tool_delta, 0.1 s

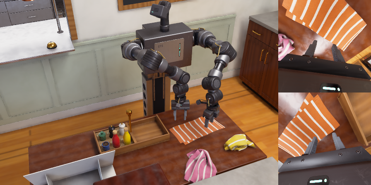R 207 1190 1401, 0 99 -16, -100 1 5, 50. L 375 1178 1331, -4 100 4, 68 -1 74, 50. Base. Camera 1272, -3 57 82, 100 4 0

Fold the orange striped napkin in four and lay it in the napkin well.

R488483502504502481500 L508491509499501514501 B500500500
